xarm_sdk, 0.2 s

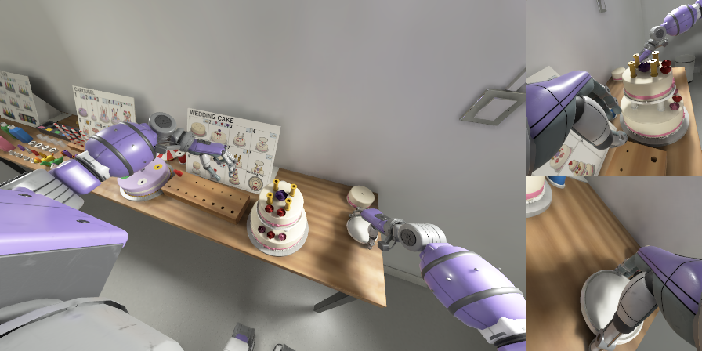R 495 -214 14, 4 2 -100, 87 49 5, 96, tips 16 -17 121, 21 106 124, 4 103 125, -12 103 122. L 422 285 202, -16 -37 -91, -56 80 -23, 29, tips 15 -25 125, 24 -68 126, 6 -69 125, -10 -41 65. Base. Head 20 48. Camera 99 27 635, 63 23 -74, 34 -94 0
right.set_servo_cartesian([495.4, -214.4, 13.8, 177.2, 0.3, 119.7])
right.set_gripper_position(850)
right.move_thumb(15.5, -17.4, 120.9)
right.move_index(21.2, 105.7, 124.2)
right.move_middle(4.2, 102.8, 125.1)
right.move_ring(-12.2, 102.6, 121.7)
left.set_servo_cartesian([422.3, 285.2, 202.1, -166.1, -19.6, -149.8])
left.set_gripper_position(253)
left.move_thumb(15.0, -25.1, 124.8)
left.move_index(23.7, -68.4, 125.9)
left.move_middle(5.9, -68.7, 124.9)
left.move_ring(-9.8, -40.6, 65.5)
base.move(0.0, 0.0, 0.0)
head.move(20.1, 48.1)

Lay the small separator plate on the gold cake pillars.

right.set_servo_cartesian([495.3, -214.4, 13.6, 177.2, 0.3, 119.7])
right.set_gripper_position(803)
right.move_thumb(14.4, -2.1, 125.5)
right.move_index(21.2, 100.6, 125.8)
right.move_middle(4.2, 103.6, 125.1)
right.move_ring(-12.3, 100.3, 121.7)
left.set_servo_cartesian([422.4, 285.2, 202.3, -166.1, -19.6, -149.8])
left.set_gripper_position(257)
left.move_thumb(15.2, -25.1, 124.9)
left.move_ring(-9.8, -40.6, 65.6)
base.move(-0.1, 0.1, 0.0)
